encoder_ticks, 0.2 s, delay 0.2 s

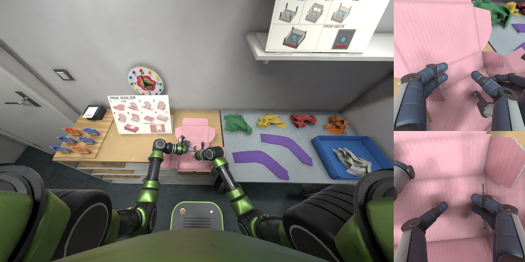R joints -23 -7 100 31 -66 101, 455 -30 822, 30 -5 -95, -1 -100 5, 43, tips 0 -31 145, 12 30 146, -12 30 146. L joints 0 -3 91 68 -86 38, 517 44 879, 54 -53 -65, -55 -81 21, 43, tips 0 31 145, 12 -30 147, -12 -29 147. Torso joints 693. Base. Camera 99 0 1687, 55 1 -83, 1 -100 0
1786,1970,3184,2397,1298,3195,43,0,-31,145,12,30,146,-12,30,146,2048,2011,3087,2827,1068,2480,43,0,31,145,12,-30,147,-12,-29,147,693,0,0,2048

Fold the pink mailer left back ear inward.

1783,1972,3165,2394,1310,3191,50,0,-39,147,12,29,147,-12,28,147,2051,2001,3183,2827,1045,2595,43,0,31,145,12,-30,146,-12,-30,147,692,0,0,2048
